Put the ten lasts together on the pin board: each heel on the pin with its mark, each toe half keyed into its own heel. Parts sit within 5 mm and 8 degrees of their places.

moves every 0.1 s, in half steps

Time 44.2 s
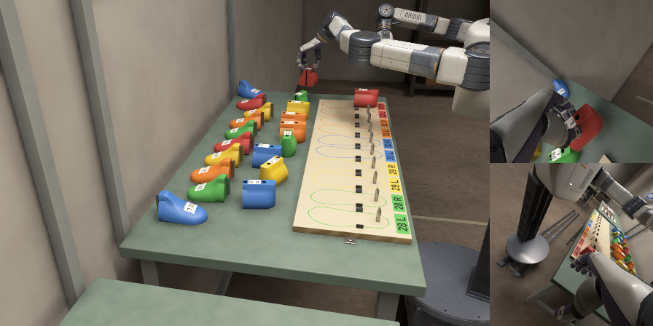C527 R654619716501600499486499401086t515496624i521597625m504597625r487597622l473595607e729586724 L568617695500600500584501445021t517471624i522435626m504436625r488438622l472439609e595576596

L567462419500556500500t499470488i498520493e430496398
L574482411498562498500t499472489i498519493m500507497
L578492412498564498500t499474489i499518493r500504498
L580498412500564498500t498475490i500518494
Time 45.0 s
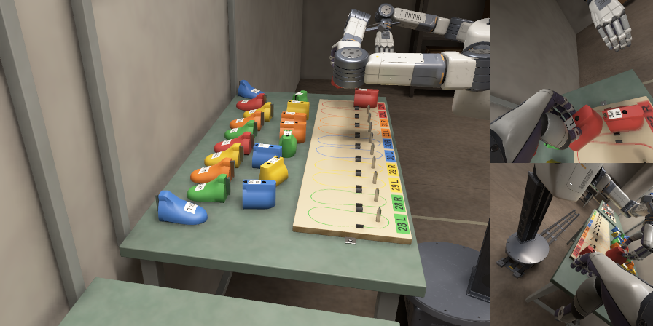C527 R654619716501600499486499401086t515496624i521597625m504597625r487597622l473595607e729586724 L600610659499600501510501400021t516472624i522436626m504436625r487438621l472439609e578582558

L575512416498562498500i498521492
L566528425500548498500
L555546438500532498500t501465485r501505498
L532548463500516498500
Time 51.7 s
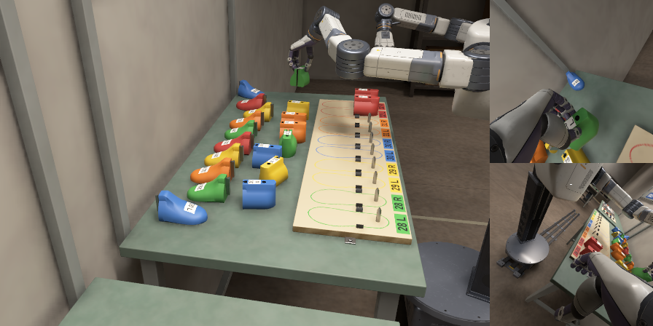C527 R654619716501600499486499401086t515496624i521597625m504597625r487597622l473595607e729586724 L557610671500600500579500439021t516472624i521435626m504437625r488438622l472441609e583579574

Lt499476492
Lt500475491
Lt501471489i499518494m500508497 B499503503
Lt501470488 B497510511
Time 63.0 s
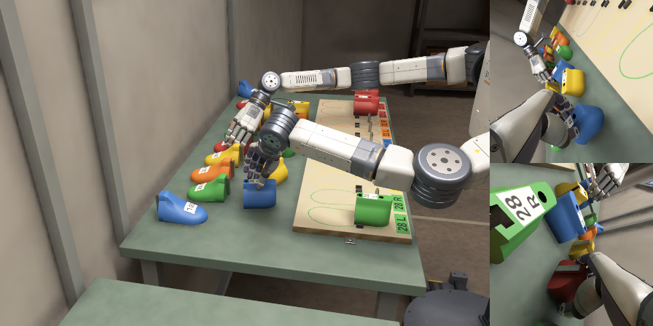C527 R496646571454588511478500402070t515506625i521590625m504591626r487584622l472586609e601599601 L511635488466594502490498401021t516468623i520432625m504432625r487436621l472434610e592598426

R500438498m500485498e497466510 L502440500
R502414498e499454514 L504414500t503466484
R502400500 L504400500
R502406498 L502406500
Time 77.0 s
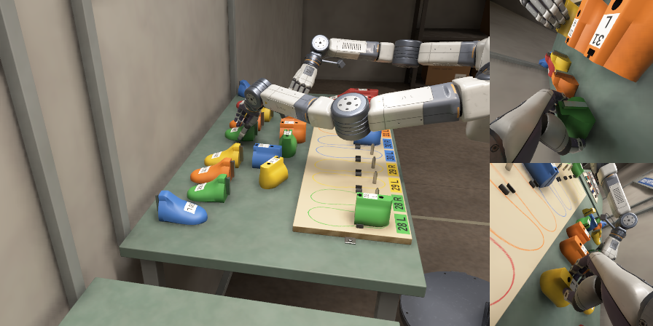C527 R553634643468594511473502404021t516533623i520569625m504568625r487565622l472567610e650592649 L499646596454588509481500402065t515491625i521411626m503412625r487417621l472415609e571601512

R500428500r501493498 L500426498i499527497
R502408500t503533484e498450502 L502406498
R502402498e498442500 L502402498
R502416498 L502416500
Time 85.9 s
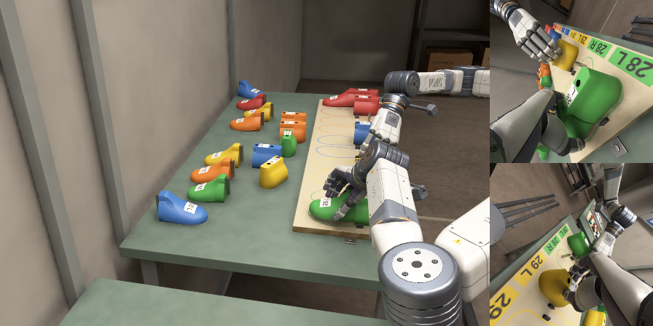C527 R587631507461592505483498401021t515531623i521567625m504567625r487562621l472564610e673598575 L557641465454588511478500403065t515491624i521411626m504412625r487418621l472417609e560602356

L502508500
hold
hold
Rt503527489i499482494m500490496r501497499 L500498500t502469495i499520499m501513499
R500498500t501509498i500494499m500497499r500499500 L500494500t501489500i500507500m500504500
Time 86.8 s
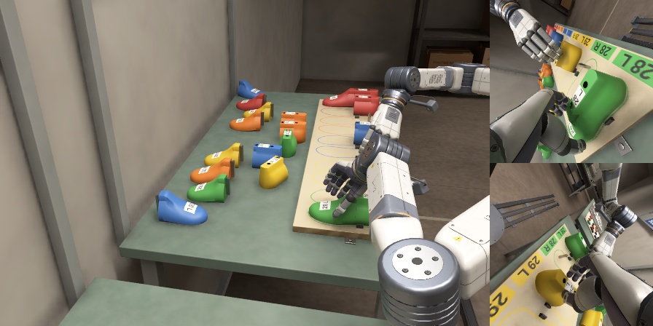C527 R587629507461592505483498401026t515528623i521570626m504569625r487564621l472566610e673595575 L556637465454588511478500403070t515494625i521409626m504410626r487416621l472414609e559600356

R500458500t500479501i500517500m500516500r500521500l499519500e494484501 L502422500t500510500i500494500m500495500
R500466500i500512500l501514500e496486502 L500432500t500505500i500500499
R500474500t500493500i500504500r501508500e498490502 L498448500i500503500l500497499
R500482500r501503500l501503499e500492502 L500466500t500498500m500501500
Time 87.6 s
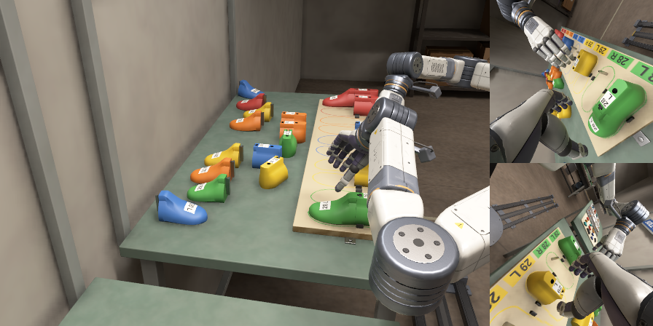C527 R587619507461592505483498401064t515507624i521587625m504586625r488587621l473588610e671591576 L557619465454588511478500403083t515502624i521404626m504404626r487404621l472404606e556593358

R500500500
B500500495
B500500481
B500500463
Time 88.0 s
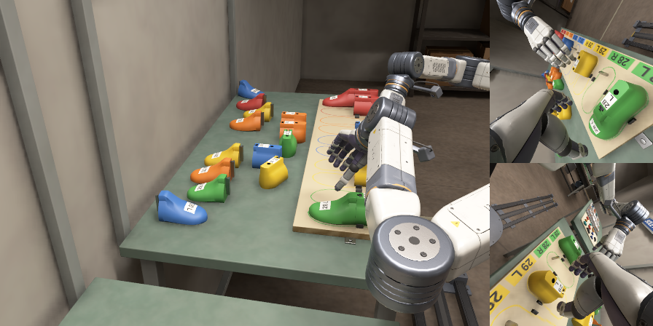C527 R588619508461592506481498402064t515507624i521587625m504586625r488587621l473589609e674591576 L557619467454588512476501403083t515502624i521404626m504404626r487404621l472404606e555593361

B500500450
B500500448
B500500456
B500500472
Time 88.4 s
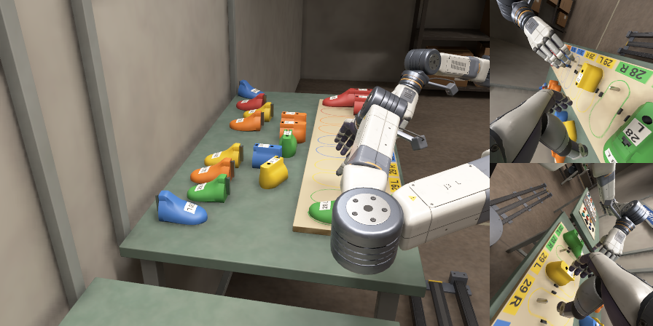C527 R599619520462592511469498405064t515507624i521587625m504586625r488587621l473589609e694591574 L562619483456588517463500407083t515502624i521404626m504404626r487404621l472404606e545594379

hold
hold
hold
hold
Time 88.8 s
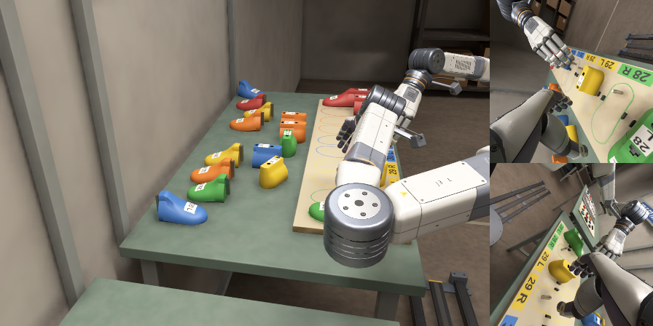C527 R601619521462592512466498406064t515507624i521587625m504586625r488587621l473589609e696591574 L564619486457588519461500408083t515502624i521404626m504404626r487404621l472404606e544593381

hold
R491500505500504498500 L486500500
R481500512498512496500 L466500496500498498500
R463500522497520494500 L438502495498494498500
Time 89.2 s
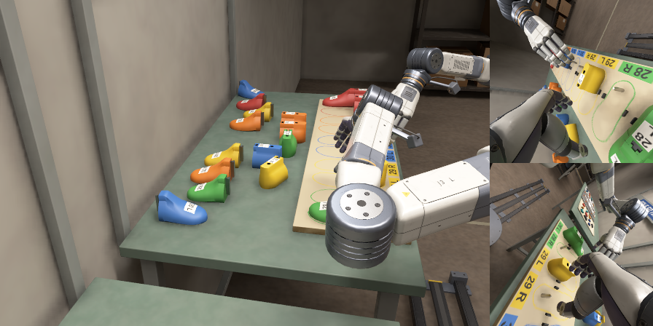C527 R599619523464592513463498407064t515507624i521587625m504586625r488587621l473589609e695591574 L561619486457588519461501408083t515502624i521404626m504404626r487404621l472404606e545593379

R450502531497528494500 L416502493498492498500
R437502540495536491500 L400504493498492496500
R427502546493542489500 L390502492498490496500
R422502550491544489500 L388502492498490496500
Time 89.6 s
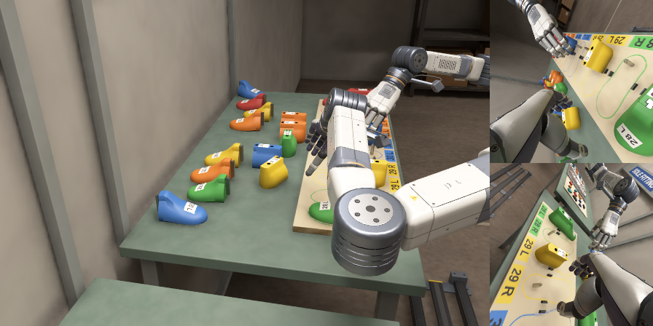C527 R588620530474595517441498419064t515507624i521587625m504586625r488587621l473589609e686590573 L542619484458590515467500406083t515502624i521404626m504404626r487404621l472404606e546592375

R422502552491546489500e441484490 L388502492498490496500
R422500552491546491500e439478487 L388502492498492496500
R422500552491546493500 L390502492498492496500
R422502552491546493500 L388502492498490498500
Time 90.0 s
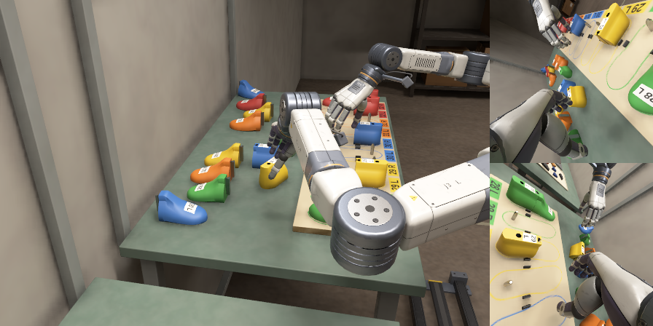C527 R572620541487598517419499442064t515507624i521587625m504586625r488587621l473589609e674586570 L519620481461591511472500404083t515502624i521404626m504404626r487404621l472404606e546592376

R422502552489546493500 L388502492498490498500
R422502552488544495500 L390504494500490496500
R424502554488544497500 L390504492500490496500
R424504554486546497500 L390502492498490498500e487494547
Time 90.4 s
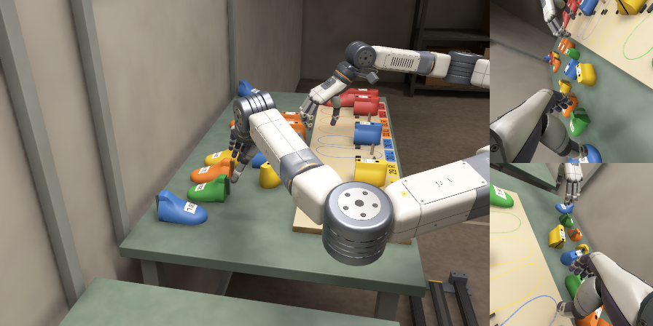C527 R558620550495599512406500467064t515507624i521587625m504586625r488587621l473589609e661585565 L499621480463592509478501402083t515502624i521404626m504404626r487404621l472404606e544594383

R426506554486546499500 L390502492498490498500
R426512552488544499500e432486457 L388506492498490496500
R428516551490542501500 L390514492498490496500
R437526542492530501500 L400526493
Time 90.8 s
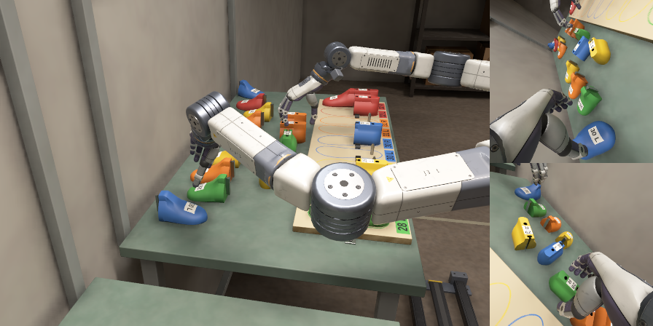C527 R541622561500600502400500502064t515507624i521587625m504586625r488587621l473589609e647583556 L473622477466594505486500401083t515502624i521404626m504404626r487404621l472404606e541592397

R454536531496514502500 L418538493500496500500
R476534520 L450542495500496500500
R491526507 L480536498
R500514500 L496522500
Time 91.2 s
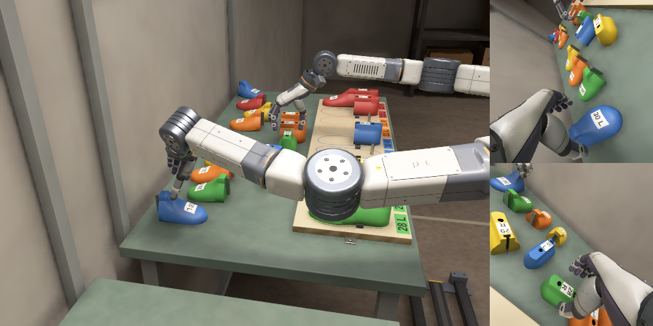C527 R535629565500600500400500508064t515507624i521587625m504586625r488587621l473589609e639585549 L462630476467594504488500401083t515502624i521404626m504404626r487404621l472404606e540592408

R500506498
hold
hold
hold
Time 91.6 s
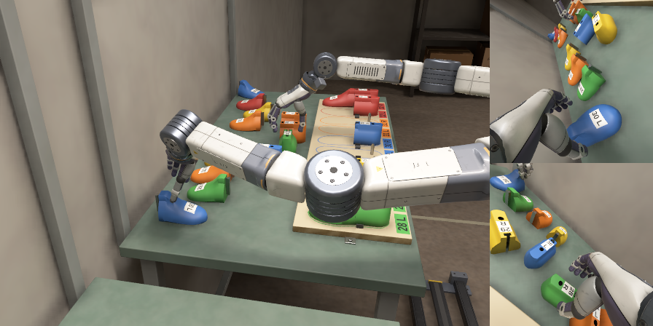C527 R535630565500600500400500508064t515507624i521587625m504586625r488587621l473589609e639586549 L462631476466594504488500401083t515502624i521404626m504404626r487404621l472404606e540593408

R500510498500502500500t500513500i500488500m500488500r500488500l500490500 L500528498
R500520498500502498500 L498556496500498500500
R500528498i500489500m500490500r500489500l500491499 L498570496
R498526498t500509499i499496499m500498499l499495499 L498566500
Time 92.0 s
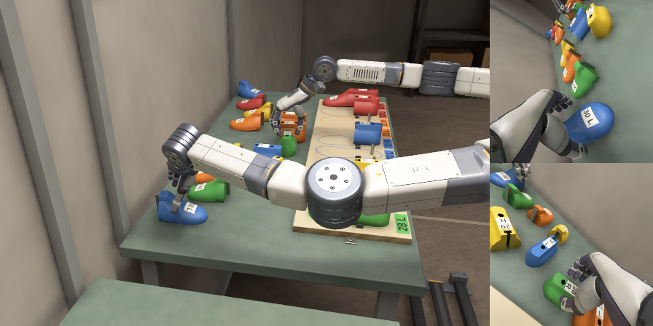C527 R535632565500600500400500509043t515518624i521576626m504575626r488576622l473579610e639588548 L462638475466594504489500401083t515502624i521404626m504404626r487404621l472404606e541597408

R500520500t500501500i500498500m500498500 L500550500
R500510500t500508499i500493499m500496499 L500530500
Rt501520494i500487497m500492498
R500500500t500498500i500501500m499500500 L500504500
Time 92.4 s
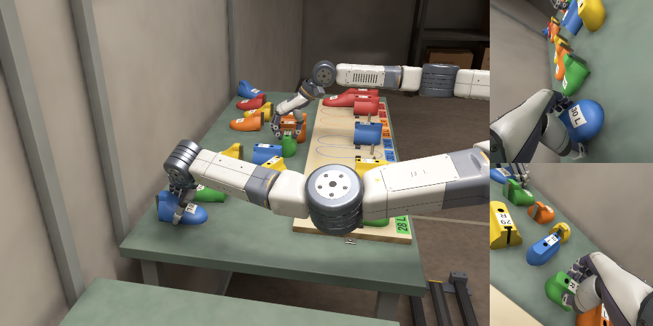C527 R535636565500600500400500509025t515529623i521568624m504570624r488573622l472575609e639589548 L462647475466594504489500401083t515502624i521404626m504404626r487404621l472404606e542600409

Rt499492502i500506501 L500500500
Rt500489502i500506501m500504501
Rt500495501i500502501
Rt500511500i500489500m500489500r500488500l500488500 Lt500487500i500511500m500511500r500512500l500510503
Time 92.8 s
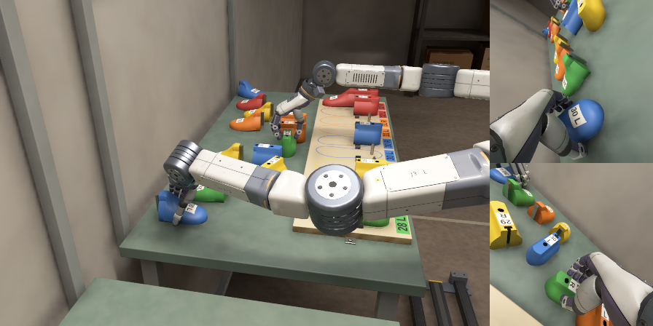C527 R535636565500600500400500509038t515520624i521574625m504573625r488573622l472575609e639589548 L462647475466594504489500401083t515502624i521404626m504404626r487404621l472404606e542600409

Rt500513500i500488500 Ll500511503
Rt500506499i500497499m500499500r500494500l501494500 Lt500488500i500510500m500511500r500512500l500512502
Rt502516495i499494497m500500498r500498499 Lt501492500i500502500m500500499r501500500l499497499
Rt503531487i499486494m501496496 Lt501474499i499509501m500504499r500497500
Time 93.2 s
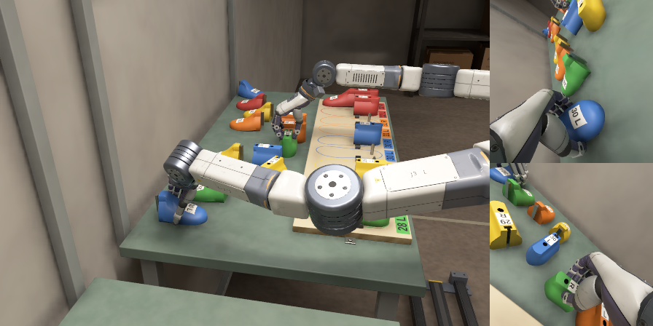C527 R535636565501600500400501509025t515527625i521567625m504567625r487564622l472565609e639589548 L462647475466594504489500401071t515497624i521411626m504412626r487416622l473418611e542600409

Rt504537482i499479492m501491496r500494498 Lt503458494i499518500m500508499
R500490500t503535483 L500496500t503456492i499523499m501512499r500506500
R502476500500498502500t503535484i499476492m500489497r501493498l500498500 L500488500t503458491i499526498m501515498l501502500
R502450500 L506478499i499527498m501516498
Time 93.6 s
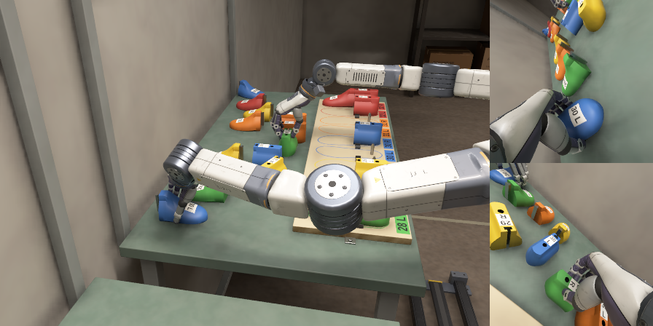C527 R535634565500600500400500508021t516531623i520568625m504566624r487564622l473566609e639588549 L462647475466594503489500401068t516492625i521409626m504409626r487414622l472412609e542600409

R502424498 L517466496r501507499e498488466
R508408485500496500500t502535483i500476491 L529466489502510500500
R520404462500486500500 L542472484502530500500
R534422441500474500500e535466532 L550484481500546500500
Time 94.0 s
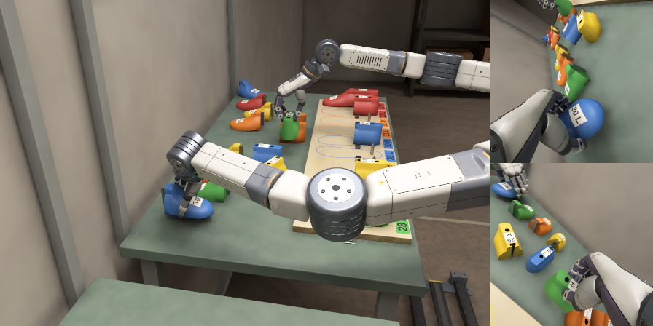C527 R537617561500600500400500504021t517531624i520567625m504566625r488563621l473564609e641581551 L467641474466594507480500402068t517493625i521409626m504410626r487415621l473413609e542598401

R544446424500460500500 L552490481500552500500t500457490m501514498r500506500
R552468411500448500500 L554494482500556500500
R555488403500446500500 L554496482500554500500
R553496399500444500500t500535483 L554498480500556500500
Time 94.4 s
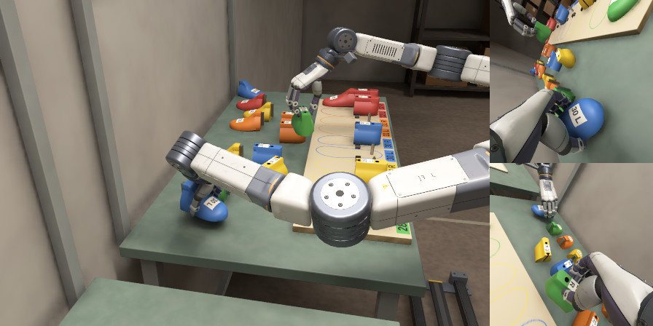C527 R547610545499600501404499472021t517531624i520567625m504566625r488563621l473564609e649580558 L478639471471594519445500416068t517493625i521409626m504410626r487415622l473413609e542598398

R553498401498446500500e519514514 L552498479500554498500
R555500399498444498500 L552498479500554498500e498502500
R555500401498444498500 L550498481500554500500t499458490i500526498e496496504
R555498399498444500500 L550498481500554500500
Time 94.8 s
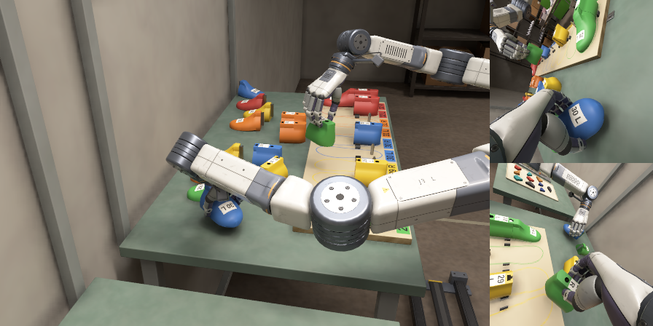C527 R558609525499600500422500437021t516531624i520567625m504566625r488563621l473564609e652583560 L489639467480594529418500443068t516493625i521409626m504410626r487415622l473413609e542599397

R555502401500444500500 L552502481498554500500
R555500399500444500500 L552502483498554498500
R553502399498446498500 L552504483500554498500
R553504399498446498500 L552508483500548500500
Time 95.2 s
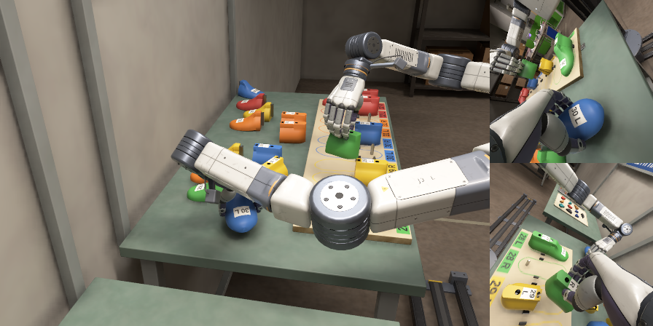C527 R570610505499600500452500412021t516531624i520567625m504566625r488563622l473564609e650586558 L500640464492594534402500478068t515493625i522410626m504410625r487415622l473413609e542600398

R553508401500444500500e474514479 L550514483500534500500
R550522409500452500500t499535483e478514482 L540520486498520500500
R543538422500468498500 L523526490
R528546449498484498500 L510526497
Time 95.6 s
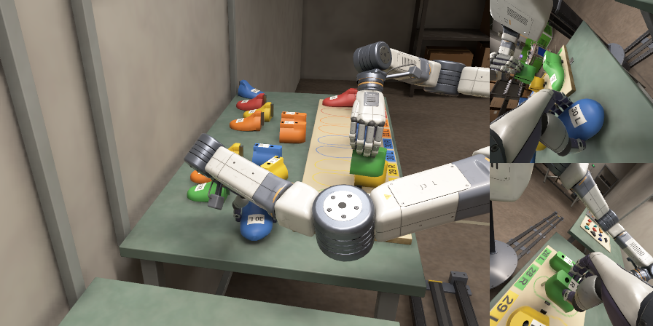C527 R580614486499600501482501402021t515531624i520567625m504566625r488564622l473564609e645590554 L508644461498594534400499495068t515493625i522410626m504410625r487415622l473413609e543602394

R513544477498494500500 L502516500
R504530496 L500506500
R502514500 L500500500
hold
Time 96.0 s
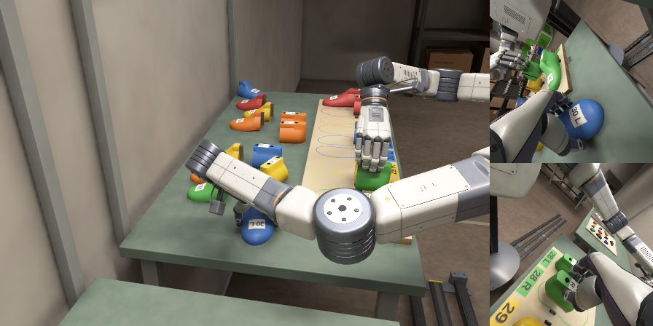C527 R582621483500600500485500401021t515531624i520567625m504566625r488564622l473564609e646594554 L509647461498594534400500495068t515493625i522410626m504410625r487415622l473413609e543603394

hold
hold
R500506504498494500500
R501514506496490500500
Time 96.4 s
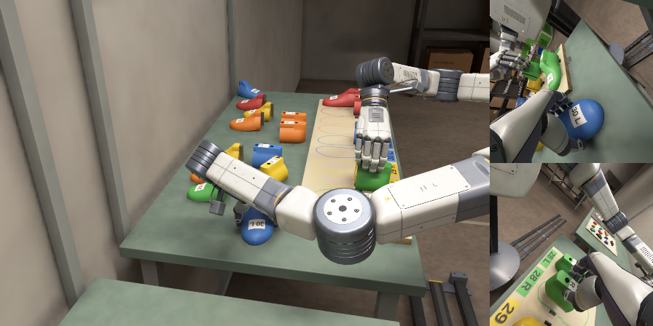C527 R582621483500600500485500401021t515531624i520567625m504566625r488564622l473564609e646595553 L508647461498594534400500495068t515493625i522410626m504410625r487415622l473413609e543603394

R502524504496492500500
R500530502t499534484m501490496
R500536500
R500536500
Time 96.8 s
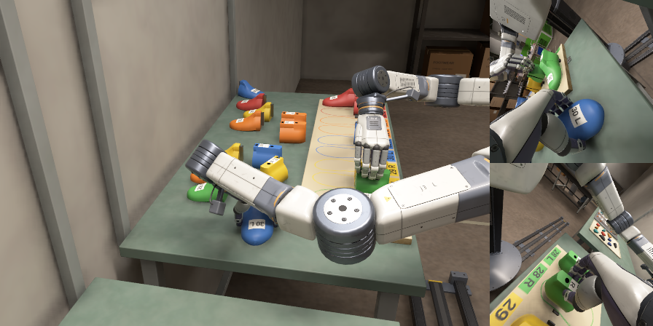C527 R582628484500600498490498401021t514531624i520567625m504566625r487565622l473564609e646599553 L508647461498594534400500495068t515493625i522410626m504410625r487415622l473413609e543603394

R502528500
R500516500
hold
hold
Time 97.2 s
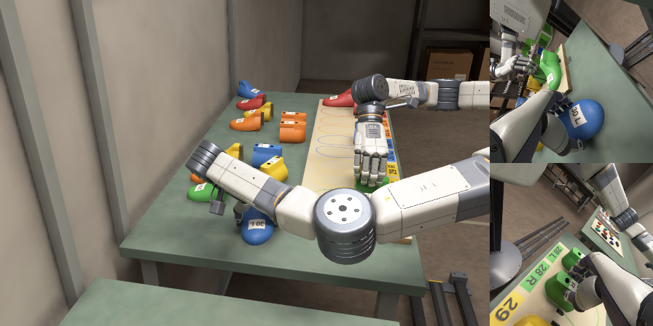C527 R582632484500600498490498401021t514531624i520567625m504566625r487565622l473564609e647601553 L508647461498594534400500495068t515493625i522410626m504410625r487415622l473413609e543603394

hold
Rt499519494i501488497m500495498r500496499 Lt500477498i499513500m500507500r501503500
R500496500t500501500i500500501m500499500r500499500 L500496500t501500500i500501500m500501500r500501500
R500480500t500498500i500502500m500502500r500502500l500502500 L500482500t500502500i500498500m500498500r500498500l500499500
R498460502500502500500t500497500i499504500m500504500r500504500l500505500 L500464500t500503500i500496500m500496500r500496500l500498500e496482498
